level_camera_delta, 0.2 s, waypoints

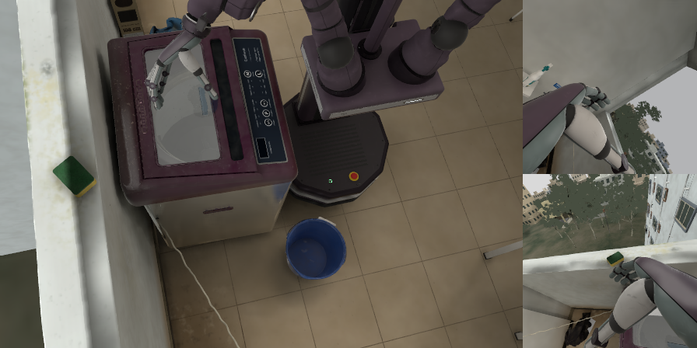R -104 959 526, 21 69 -70, -97 24 -7, 114, tips 15 -24 137, 21 109 141, 4 109 141, -13 110 136, -28 111 118. L 683 830 513, -97 -10 -23, -23 1 97, 114, tips 15 24 137, 21 -109 141, 4 -109 141, -13 -110 136, -28 -111 118. Camera 2386, 7 94 34, 100 -7 0

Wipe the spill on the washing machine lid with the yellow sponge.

R435534483509518505500 L500500500
